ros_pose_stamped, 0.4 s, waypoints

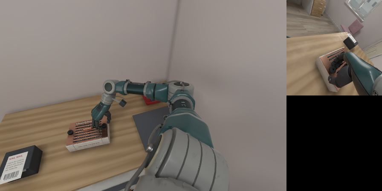R 453 -356 82, -1 0 -100, 35 94 0, 34, tips 15 22 124, 23 71 125, 7 72 126, -10 41 66, -21 39 60. Base. Head -64 44. Camera 87 -80 691, 31 -65 -69, -90 -43 0
pose: {position: {x: 0.4531, y: -0.3558, z: 0.0817}, orientation: {x: -0.178, y: -0.984, z: 0.002, w: 0.004}}
gripper: {position: 0.0341}
thumb: {thumb_x: 0.0149, thumb_y: 0.0222, thumb_z: 0.1243}
index: {index_x: 0.0234, index_y: 0.0708, index_z: 0.1251}
middle: {middle_x: 0.0066, middle_y: 0.0718, middle_z: 0.1257}
ring: {ring_x: -0.0102, ring_y: 0.0407, ring_z: 0.0661}
little: {little_x: -0.0212, little_y: 0.0391, little_z: 0.0596}
base: {forward: 0.0000, left: 0.0000, turn_left: 0.000}
head: {pan: -1.125, tilt: 0.764}

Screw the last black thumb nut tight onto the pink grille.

pose: {position: {x: 0.4545, y: -0.3535, z: 0.0822}, orientation: {x: 0.255, y: -0.967, z: 0.003, w: 0.005}}
gripper: {position: 0.0346}
thumb: {thumb_x: 0.0150, thumb_y: 0.0221, thumb_z: 0.1243}
index: {index_x: 0.0234, index_y: 0.0704, index_z: 0.1251}
ring: {ring_x: -0.0103, ring_y: 0.0407, ring_z: 0.0656}
little: {little_x: -0.0213, little_y: 0.0393, little_z: 0.0589}
